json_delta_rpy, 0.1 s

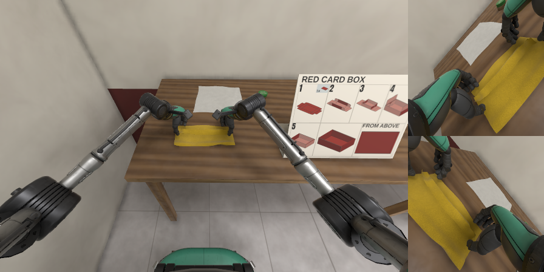R 596 -98 830, 0 -1 -100, 95 30 0, 45, tips 15 17 124, 21 77 125, 4 77 125, -12 77 121, -28 80 109. L 599 101 830, 1 -1 -100, -95 32 -1, 46, tips 15 -16 124, 21 -77 126, 4 -77 125, -12 -77 122, -28 -79 109. Base. Head 0 42. Camera 132 0 1305, 66 0 -75, 0 -100 0

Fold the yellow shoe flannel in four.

{"right": {"position": {"x": 1.7, "y": -0.2, "z": 0.7}}, "left": {"position": {"x": 1.7, "y": 0.2, "z": 0.7}}}
